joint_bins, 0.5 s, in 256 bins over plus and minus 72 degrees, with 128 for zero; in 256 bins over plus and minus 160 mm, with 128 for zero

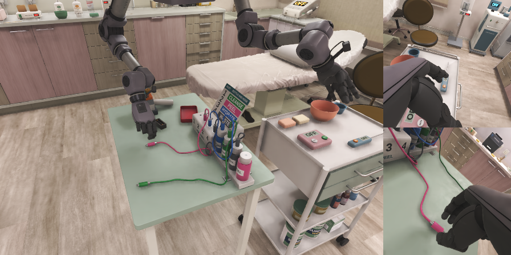R joints -45 12 111 -8 -31 24, 212 -338 55, 0 -2 -100, 99 -14 0, 26, tips 15 27 124, 22 67 126, 5 67 125, -11 40 66, -27 37 59. L joints 34 -11 74 137 79 -60, 695 177 262, 70 -7 -71, 15 -96 25, 96, tips 15 12 123, 26 -105 124, 5 -106 125, -16 -106 122, -40 -102 103. Torso joints 584. Base. Camera 947 -662 623, -67 49 -57, 59 81 0

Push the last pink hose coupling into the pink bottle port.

138 121 110 114 133 142 68 128 128 128 128 128 128 128 128 128 128 128 128 128 128 128 128 128 128 128 128 128 255 128 128 128 128 128 128 128 128 128 128 128 128 128 128 128 128 128 128 128
